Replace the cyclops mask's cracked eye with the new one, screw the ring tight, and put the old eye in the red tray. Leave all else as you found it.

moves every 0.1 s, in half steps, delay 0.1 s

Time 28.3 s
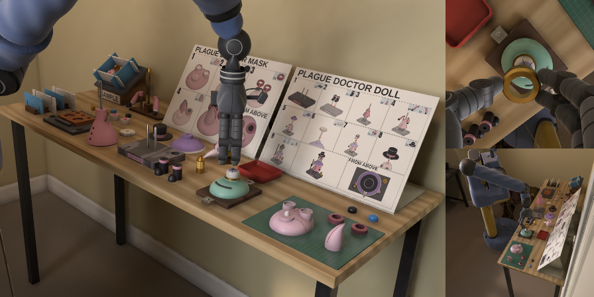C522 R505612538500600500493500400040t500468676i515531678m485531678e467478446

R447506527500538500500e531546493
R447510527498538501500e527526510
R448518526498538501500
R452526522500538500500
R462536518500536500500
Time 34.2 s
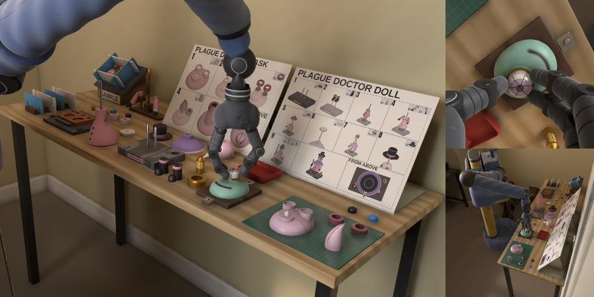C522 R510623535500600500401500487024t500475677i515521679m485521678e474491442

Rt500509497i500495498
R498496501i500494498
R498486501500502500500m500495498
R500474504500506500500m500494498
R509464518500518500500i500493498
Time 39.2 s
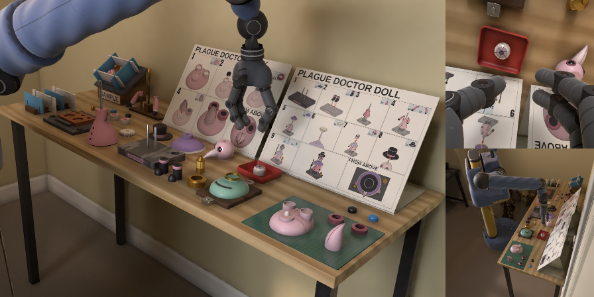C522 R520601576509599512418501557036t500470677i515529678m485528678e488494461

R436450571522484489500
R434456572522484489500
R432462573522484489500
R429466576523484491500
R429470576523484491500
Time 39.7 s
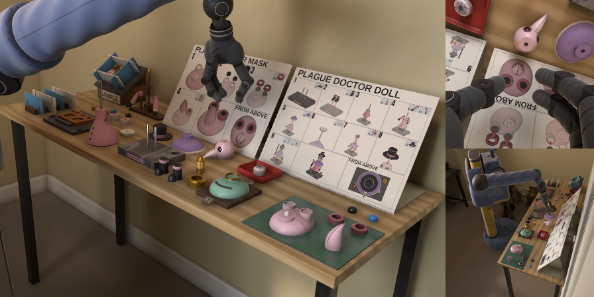C522 R503589596517593532410501544036t500470677i515529678m485528678e490498461

R430472574523482491500
R429476576524482493500
R429478576525484494500
R427480577526484493500
R426482575525482494500
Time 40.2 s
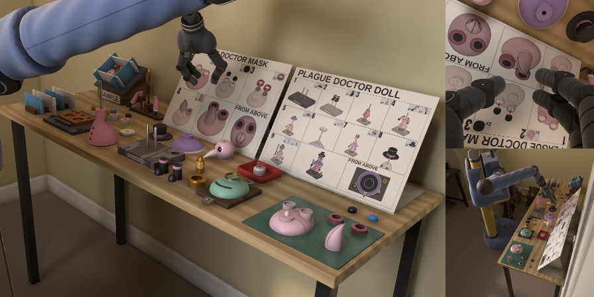C522 R485583617517583552405500531036t500470677i515529678m485528678e497507468

R426482575525482494500
R426484575525484494500
R431486572525484494500
R438490563526484496500
R450492549526484496500
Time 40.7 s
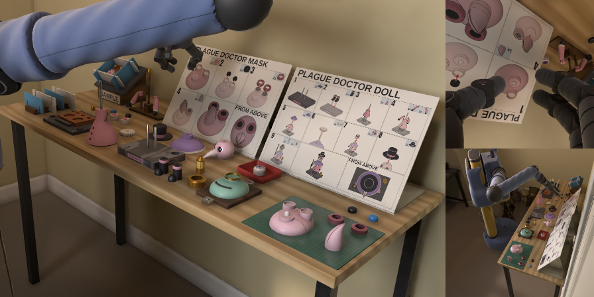C522 R467579637512569571401501516036t500470677i515529678m485528678e507520481

R461492535524484497500
R476494519516488500500
hold
R497496499
hold
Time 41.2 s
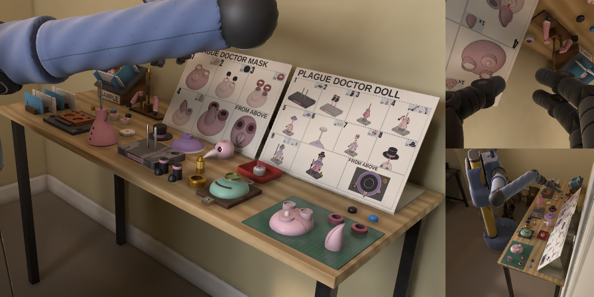C522 R460578644506559581400500507036t500470677i515529678m485528678e507524480

hold
Re493484488
Re487466487
Re483456487
Re480452486
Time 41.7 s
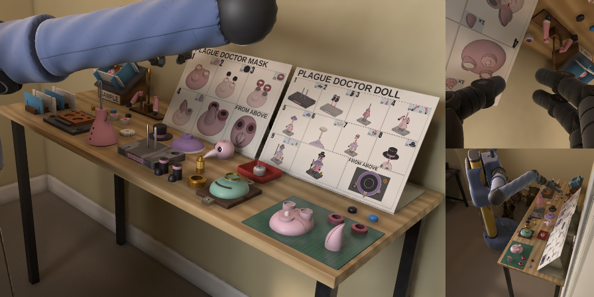C522 R460578644506559581400500507036t500470677i515529678m485528678e505518479

Re481456488
Re481456488
Re479454489
Re478452490
Re477452493
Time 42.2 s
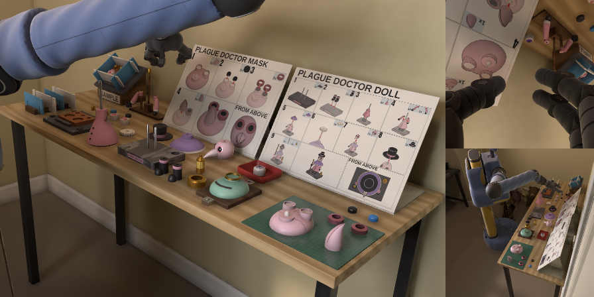C522 R460578644506559581400500507036t500470677i515529678m485528678e501506478

Re477454493
Re478454495
Re477456497
Re476454498
Re476458498
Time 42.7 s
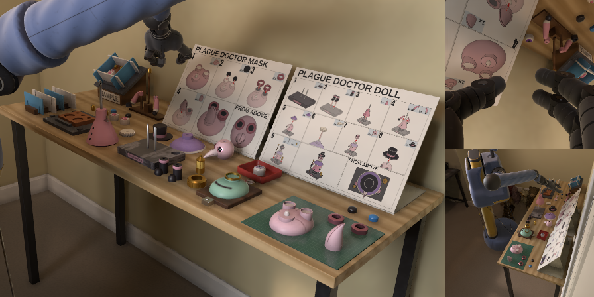C522 R460578644506559580400500507036t500470677i515529678m485528678e494492479

R499496498e475456501
Re476458503
R498496497e474458504
R497496502497500499500e480464514
R491490524488502500500e502482546
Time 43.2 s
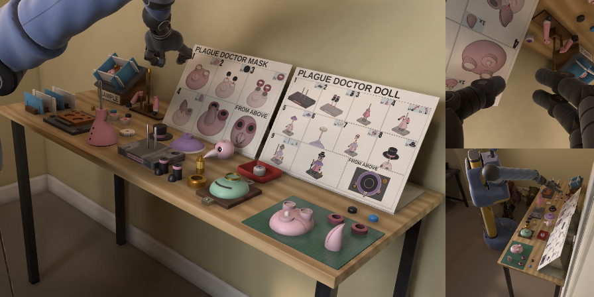C522 R460579643506559580400500507036t500470677i515529678m485528678e487479482

R487486548478504502500e524502579
R487486557476506503500e528506593
R489486556478506502500e519502594
R490486553479504501500e511494592
R490486553480504502500e494476590
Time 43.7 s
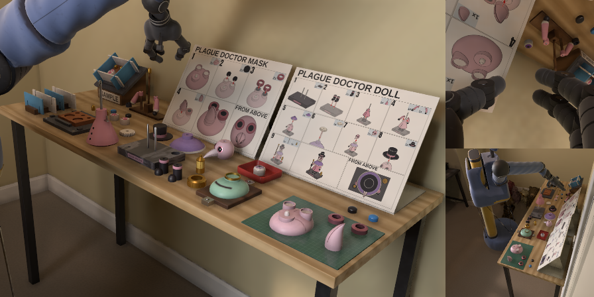C522 R458576656508573568401500511036t500470677i515529678m485528678e491477505

R491486555480504502500e476456592
R492488556480504502500
R494490560479506503500
R495494566477506504500
R493496574474504504500
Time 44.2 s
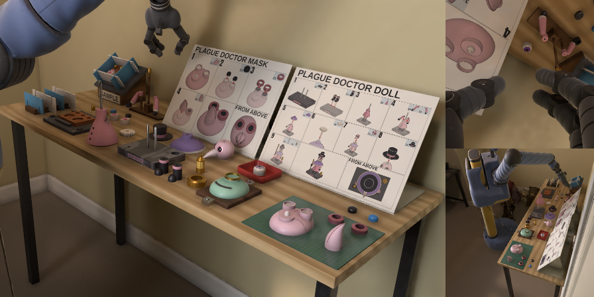C522 R456575671508585552401500516036t500470677i515529678m485528678e480463532

R495500580473506505500
R496506582471506506500
R497516581471506506500
R499524580471506506500
R500534570473506505500
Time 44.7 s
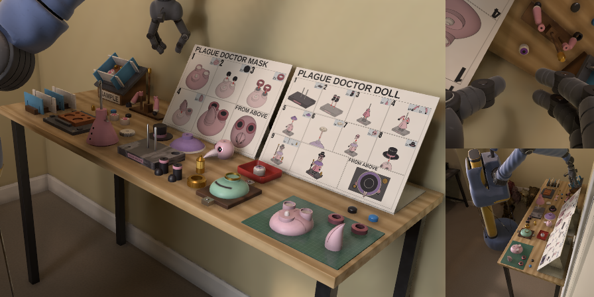C522 R455578692505596526402500521036t500470677i515529678m485528678e462457568

R498542559475506506500e465544624
R497550546475506506500e491568613
R500560535475506506500e505586609
R501570525481504504500e520594591
R499580514489502502500e538594559
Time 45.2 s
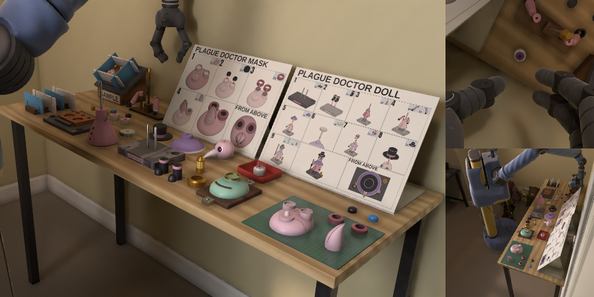C522 R456592706501600502403500526036t500470677i515529678m485528678e459474596

R498582504e549592536
R499582498e543580525
R500580496
R497574499
R499562498
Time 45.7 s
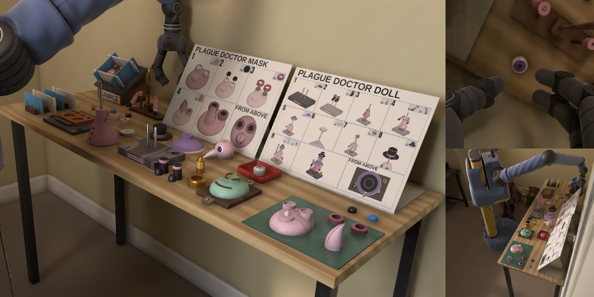C522 R456615707500600499403500526036t500470677i515529678m485528678e468491603

R499548498
R499528498
R498510497
hold
hold
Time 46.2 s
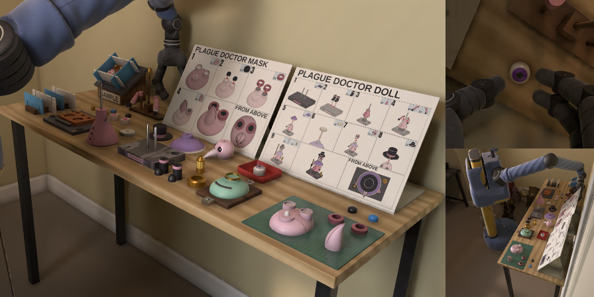C522 R456624707500600500404500526036t500470677i515529678m485528678e469495604

hold
hold
R499514498
R500528496
R500538496
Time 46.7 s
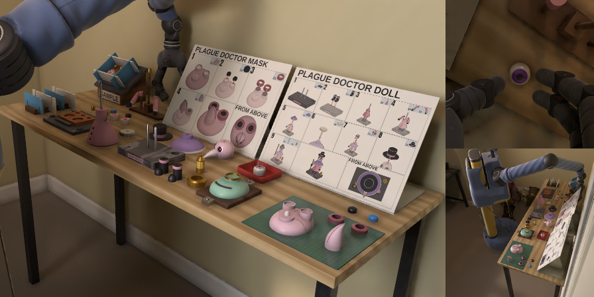C522 R456627706500600499404500526036t500470677i515529678m485528678e469496605

R499534498
R498526497
R496516498
R497506499
hold
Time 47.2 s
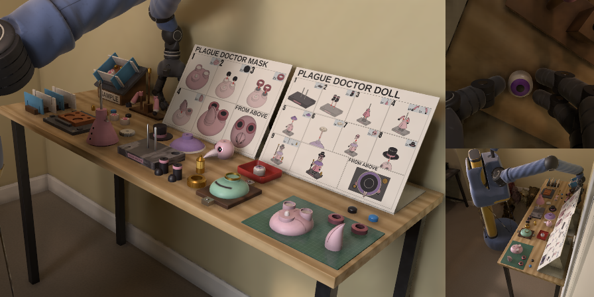C522 R456634706500600500404500526036t500470677i515529678m485528678e470500607

R499496498
hold
Rt500505500i500495500m500496500
Rm500495500
Rt500505500i500495500m500495500
Rt500506500i500495500m500495500
Rt500506500i500495500m500495500
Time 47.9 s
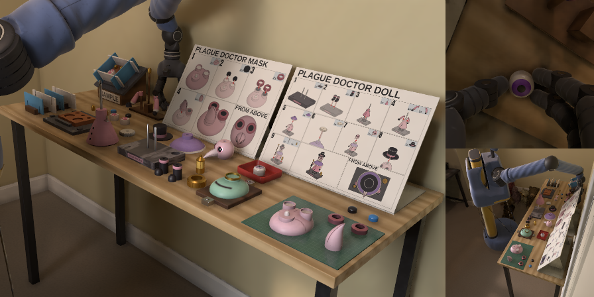C522 R456634706500600500404500526025t500476677i515524678m485523678e470500607

Rt500501500i500499500m500499500
Rt500505498i500496499m500496499
Rt500509496i500493497m500493497
R499494498t500512496i500491497m500491497
R499478498t500511496
R497456499t500511496i500491497m500491497
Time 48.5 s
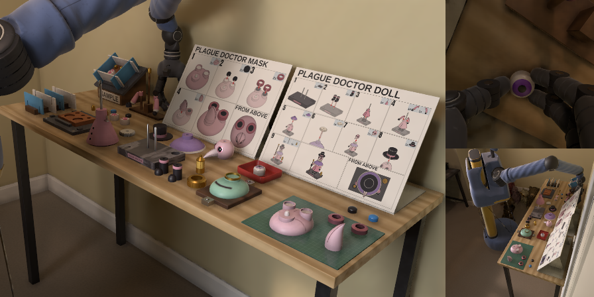C522 R456634706500600500404500526022t500477677i515522678m485522678e470499606

R496426498
R496404498
R497390499e489460481
R497388499500500500500
R498390497
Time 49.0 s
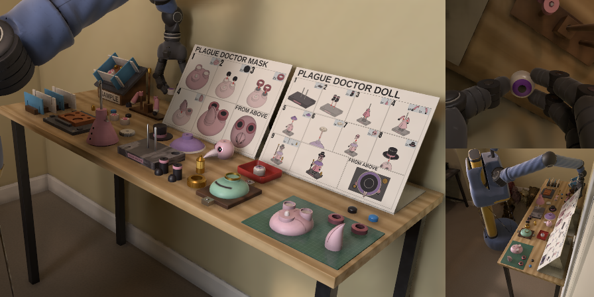C522 R456612706500600501404500526022t500478677i515522678m485522678e468488600

R498388492
R498390478
R497398460
R497418432
R498440410
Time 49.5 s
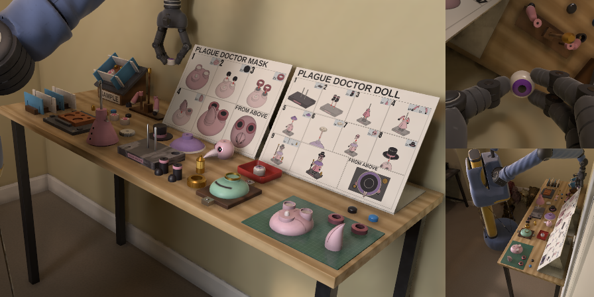C522 R456585700500600501404500526022t500478677i515522678m485522678e466474587

R498464396498498501500e547490418
R499482389498496501500e553502414
R500498388498492501500e553510414
R502506387497488499500e552514415
R505508387497484499500
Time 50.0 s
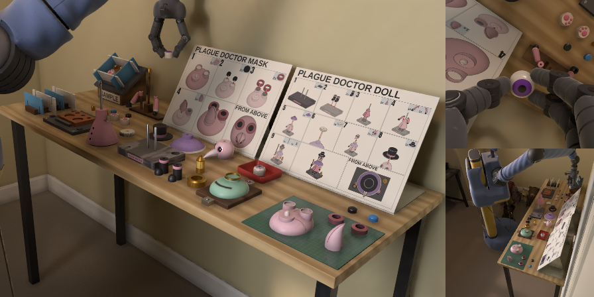C522 R456579673500600501402500522022t500478677i515522678m485522678e480473562

R507510388497484499500
R515510389498484501500
R518510391497484502500
R524512392496484500500e550548412
R526514396497484499500
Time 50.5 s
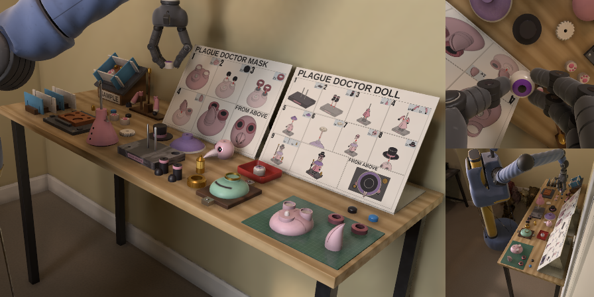C522 R461582644500600501400500508022t500478677i515522678m485522678e494482536

R526514407497486499500
R523512418497488499500
R521510427497490499500e523540437
R522512431497490499500e513524436
R523510433497490499500e505512434
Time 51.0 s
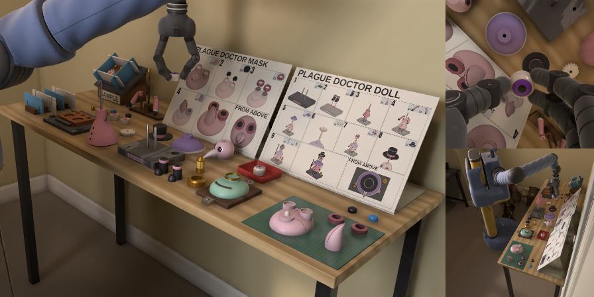C522 R468586622499600501400500496022t500478677i515522678m485522678e502493516

R524510432497490499500e500508434
R524510432499490498500e489494432
R524512434499490498500e477474430
R525510433499490498500e464458428
R530514421499488498500e446438418
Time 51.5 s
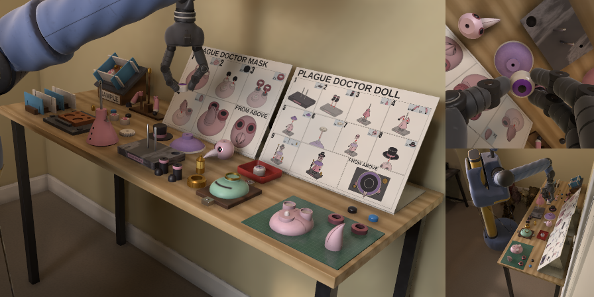C522 R475590604500600501401500487022t500478677i515522678m485522678e497489496

R538516407499486498500e439438406
R542518400500484500500e451470403
R545522400500484500500e466498404
R546526402500484500500e467506410
R545526403499486498500
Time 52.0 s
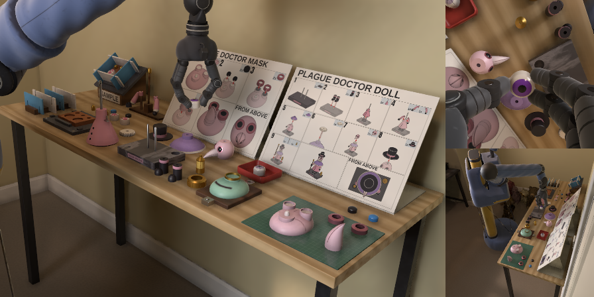C522 R486596580500600501404500473022t500478677i515522678m485522678e485482471

R543526404499486498500
R543526404499484498500
R546530405499484498500
R548534408499484498500
R548540413499486498500
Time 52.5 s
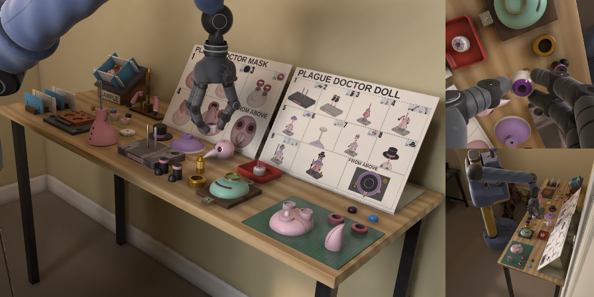C522 R499604555500600501408500460022t500478677i515522678m485522678e474482452

R544544418499486498500
R537546429499484498500
R530544445499484498500
R522538466499488498500
R511530484499490498500
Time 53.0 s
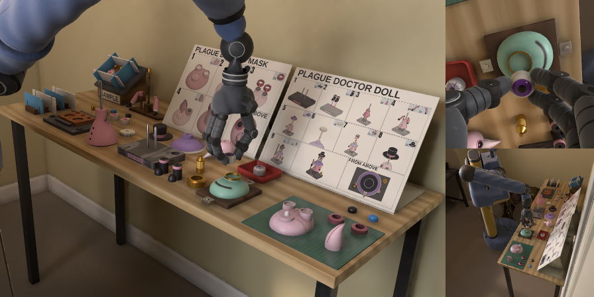C522 R509617536499600501415500447022t500478677i515522678m485522678e470484444

R502516496
R498504501499498498500
hold
hold
hold
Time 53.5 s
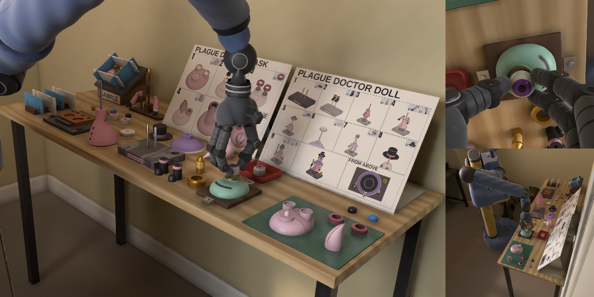C522 R510620535500600500417500444022t500478677i515522678m485522678e471485444

hold
hold
R499498503
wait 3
R497500502
R498502501
R498504501
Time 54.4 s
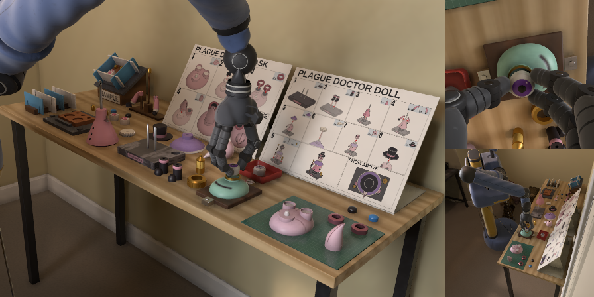C522 R510621536500600500417500444022t500478677i515522678m485522678e472485445

R498504501
R498504501
R498504501
R498504501
hold
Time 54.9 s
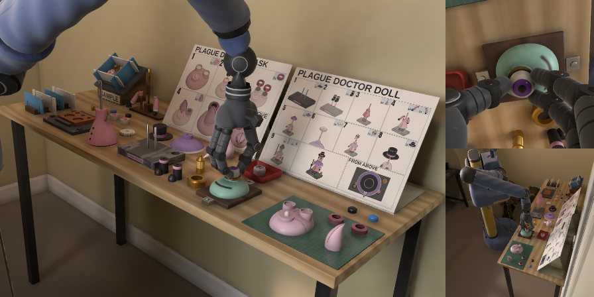C522 R510623536500600500417500444022t500478677i515522678m485522678e472486445

hold
R498498501
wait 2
Rt500508498i500493498m500493498
Rt500503499i500497499m500498499
Rt500499500i500501500m500501500
R498494501t500498500i500502500m500502500
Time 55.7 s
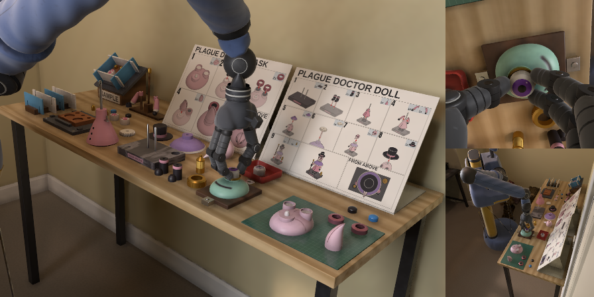C522 R510623536500600500417500444023t500477677i515523678m485522678e473486445

R498478501500498500500t500497500i500503500m500503500
R494462501t500496500i500504500m500504500
R472454512500494500500t500488500i500512500m500512500
R447458525500488500500t500486500i500514500m500514500
R426480535500484500500
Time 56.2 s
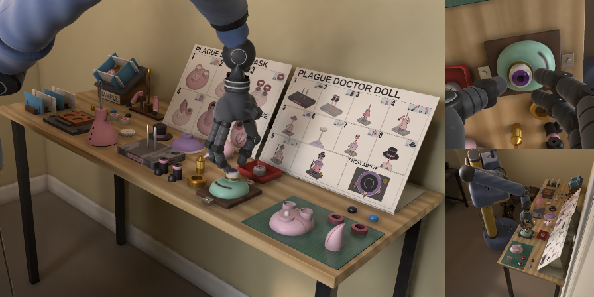C522 R507616537500600501419500441040t500468677i515531678m485531678e469482445

R413506541498484501500e524510516
R421528536498484501500
R442538528500484500500
R464538517501484502500
R481532507501484502500
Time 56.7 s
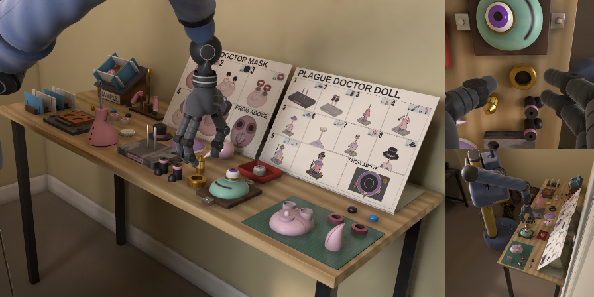C522 R489621546501600500429500430057t500460677i515539678m485539678e475485450

R492518502
hold
R498496501500500500500
hold
R500500500i500499500m500499500
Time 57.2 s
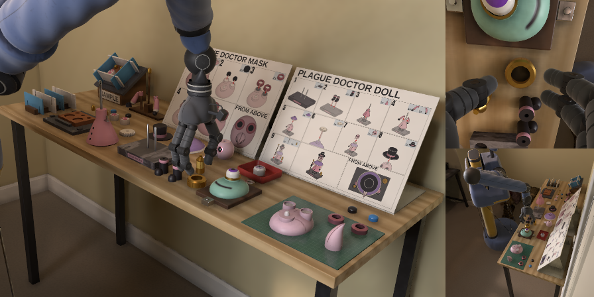C522 R487624546500600500433500426057t500460677i515539678m485539678e477487450

R500514500
R498528501
R498538501
R498538501
R499528498
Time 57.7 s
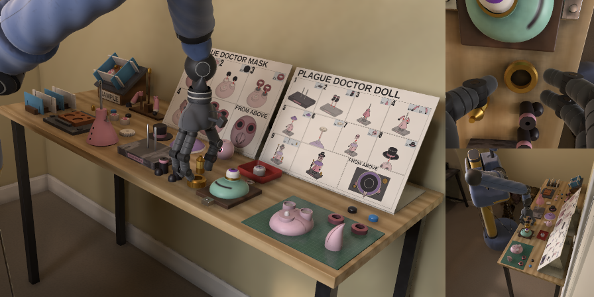C522 R488631547500600500433500426056t500460677i515539678m485538678e481490453

R497516499
R497506499
hold
R498498501
R498498501
Rt500505500i500495500m500495500
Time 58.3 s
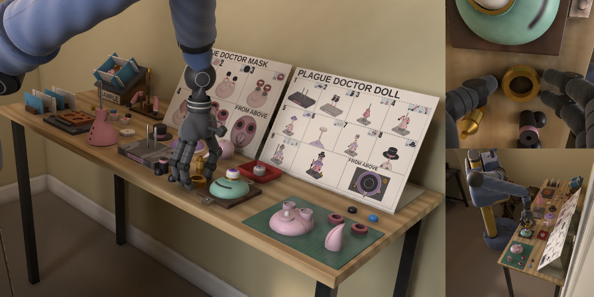C522 R488634547500600500433500426056t500460677i515539678m485538678e482491454

Rt500506500i500494500
Rm500495500
Rt500506500i500494500m500495500
Rt500506500i500494500m500495500
Rt500506500i500499500m500495500
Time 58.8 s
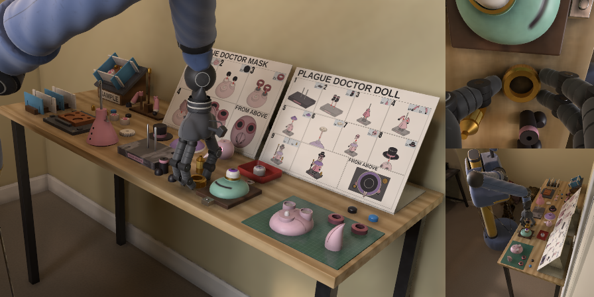C522 R488635546500600500433500426043t500467677i515533679m485533678e482491454

Rt500504499i500497499m500497499
Rt500510497i500492498m500493498
Rt500515495i500487497m500489497
Rt500515495i500487497m500488497
R497496499t500516495i500486497m500487497
R497486499i500486496
R498472501
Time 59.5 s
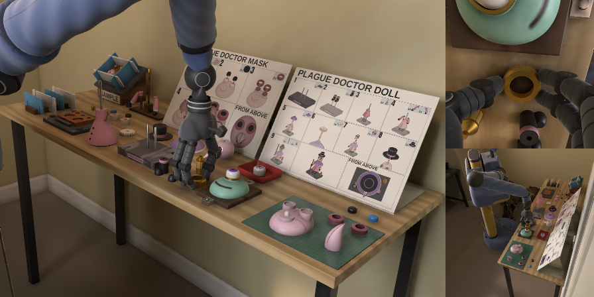C522 R488634546500600500433500426040t500469677i515531679m485531678e482491453

R498452501500496500500
R502438499500490500500
R512428493500478500500e466474478
R525428487500468500500e464474475
R544440480500466500500e466476478
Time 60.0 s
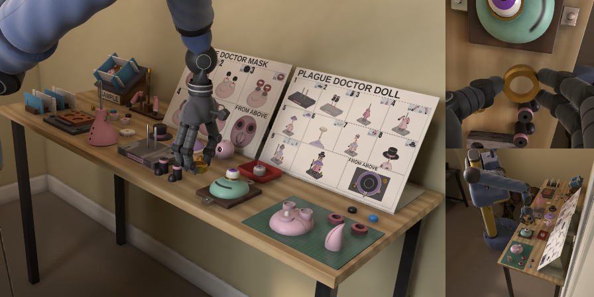C522 R490620545500600500442500419040t500469677i515531678m485531678e473484448

R558456472498466501500
R563476469498464501500
R561490470500464500500
R550500475500464500500
R540504481499466498500
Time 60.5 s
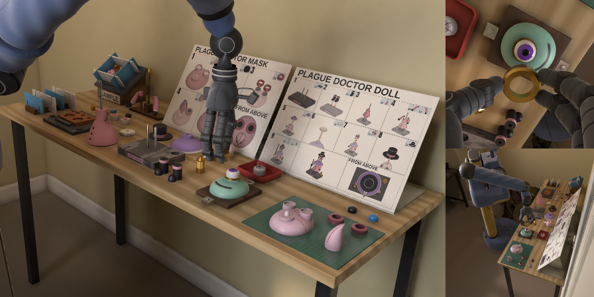C522 R505613538499600500471500404040t500469677i515531678m485531678e468480446

R525510487499466498500
R513512495499468498500
R503508498502478499500
hold
hold
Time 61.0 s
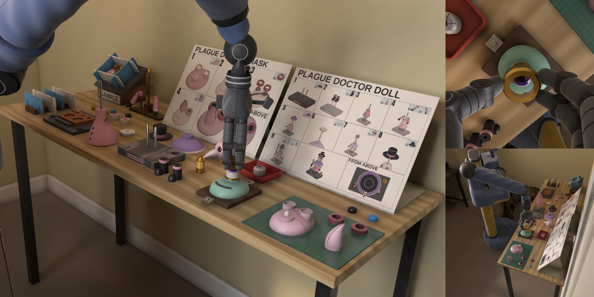C522 R510616536500600500497500400040t500469677i515531678m485531678e468479446

hold
R497508499499500498500
R497520499
R496526500
R498524501
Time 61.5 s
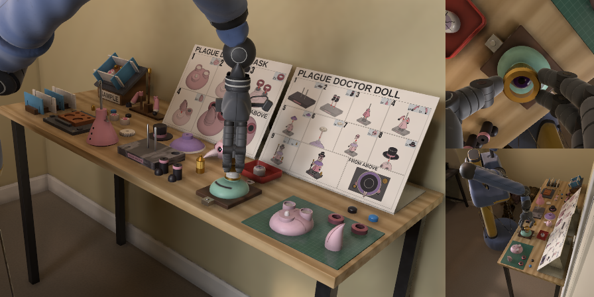C522 R510619536500600500497500400040t500469677i515531678m485531678e470481447

R498518501
R497510499500502500500
R497504499500512500500
R500500500500528500500
R500500500500558500500e513522499
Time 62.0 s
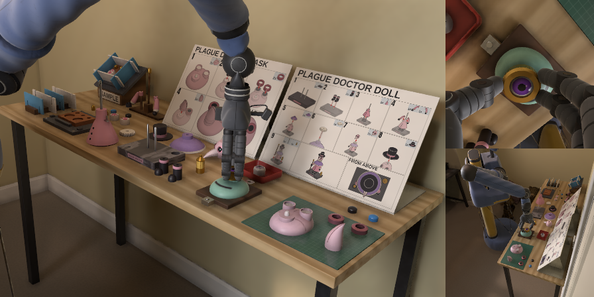C522 R510623536500600500491500400040t500469677i515531678m485531678e472483447

R500500500499584498500
R500500500499596498500
R500500500500600500500e513528490
R499500498502602499500
R499500498502602499500
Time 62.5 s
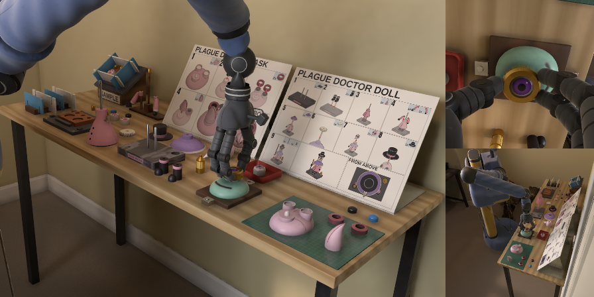C522 R510623536500600500423500436040t500469677i515531678m485531678e473488444

R499500498499600498500
R499500498499600498500e513526495
R497500499500600500500
R497500499500602500500
R497500499500602500500
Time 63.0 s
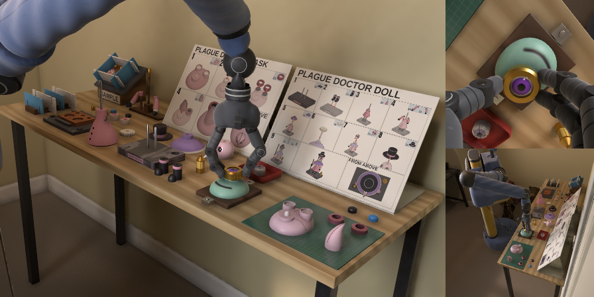C522 R511623535500600500403500523040t500468677i515531678m485531678e474493442

R497500499499600498500
R497500499499600498500e511526491
R496500500500600500500
R496500500500602500500
R496500500499602498500
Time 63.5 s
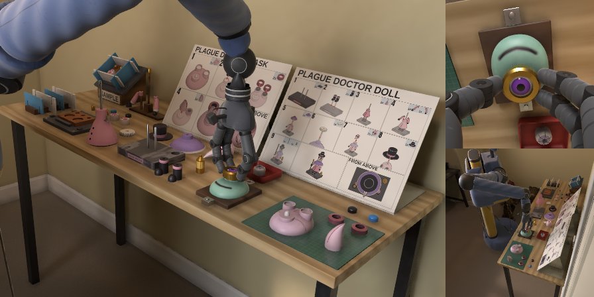C522 R510623535500600500459500591040t500468677i515531678m485531678e475497439

R496498500499602498500
R496498500500600500500e510526494
R496500500500598500500
R497500502500592500500
R497498502499582498500
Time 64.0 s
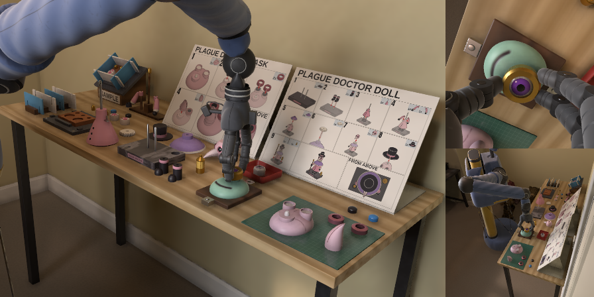C522 R510623535500600500547500588040t500468677i515531678m485531678e476502437

R497498502499566498500
R497500502500538500500
hold
hold
Rt500515495i500488497m500488497
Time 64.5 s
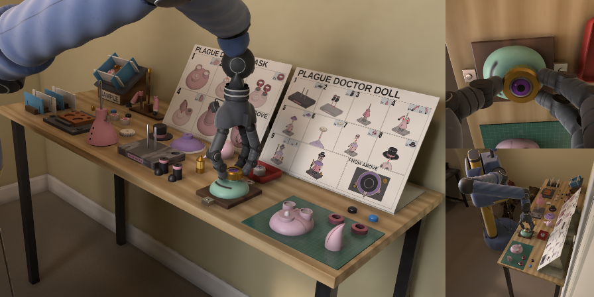C522 R510623535500600500577500564040t500468677i515531678m485531678e477503437

Rt500507498i500494499m500494499
Rt500499500i500500501m500501500e501488509
R497500502500498500500t500498500i500502500m500502500
R496500500500490500500t500498500i500503500m500503500
R498498501500458500500t500497500i500504499m500503500
R500496500500424500500t500495500i500505500m500505500
